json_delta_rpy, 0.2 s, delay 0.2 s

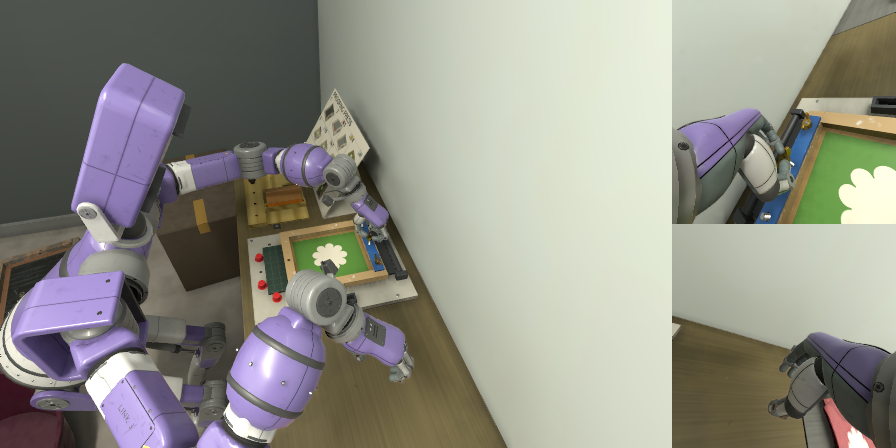R 551 -327 192, 0 0 -100, 91 -41 0, 46, tips 15 17 125, 21 77 126, 4 77 126, -13 77 122. L 665 61 73, -1 1 -100, -79 62 1, 4, tips 18 -33 107, 18 -59 108, 7 -45 63, -10 -43 56. Base. Camera 412 -584 822, 16 69 -71, 97 -23 0

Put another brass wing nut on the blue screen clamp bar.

{"left": {"rotation": {"roll": -0.3, "pitch": 0.1, "yaw": 0.0}, "grip": 0.00}}
